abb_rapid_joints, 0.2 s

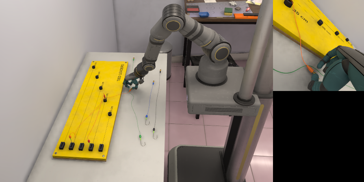R joints -20 44 -28 125 -7 -20 32, 465 -71 11, -2 -4 -100, 94 -34 0, 7, tips 14 25 90, 15 53 92, 5 37 63. Torso joints 590. Base. Camera 286 1091 935, 10 -77 -63, -99 -10 -4
MoveAbsJ [-20.2,44.4,-27.7,125.2,-6.8,-20.0,31.9], vmax, fine, tool0;
g_MoveTo 7.5;
Set_thumb [14.4,25.1,90.4];
Set_index [14.8,53.4,92.0];
Set_middle [5.4,36.8,62.5];
Set_torso [590.1];
Set_base [0.0,0.0,0.0];

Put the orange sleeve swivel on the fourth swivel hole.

MoveAbsJ [-20.6,48.0,-27.1,123.0,-4.9,-20.8,32.5], vmax, fine, tool0;
g_MoveTo 7.7;
Set_thumb [14.8,25.5,91.1];
Set_index [14.6,53.1,91.8];
Set_middle [5.2,36.3,62.4];
Set_base [-0.2,-0.2,0.0];
